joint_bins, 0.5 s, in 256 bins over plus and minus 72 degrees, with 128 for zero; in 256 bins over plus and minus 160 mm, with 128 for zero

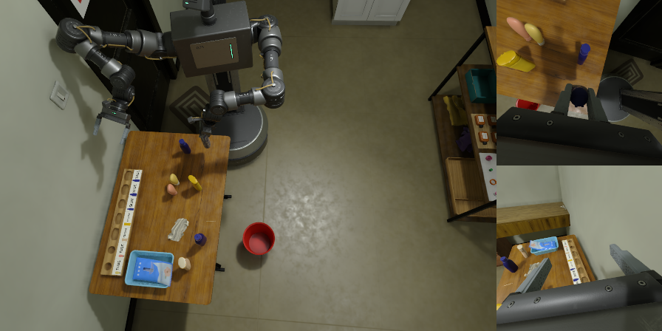R joints -19 133 14 142 -68 -50 3, 491 -510 1132, 80 -47 -37, -42 -88 21, 110. L joints 94 -1 -89 95 -65 5 -92, 436 -133 941, -8 -42 -91, -98 19 0, 28. Torso joints 686. Base. Camera 1214 61 2344, -37 1 -93, 15 99 -5

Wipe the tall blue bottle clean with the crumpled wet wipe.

128 128 128 128 128 128 128 255 140 128 137 126 121 140 132 35 128 128 128 128
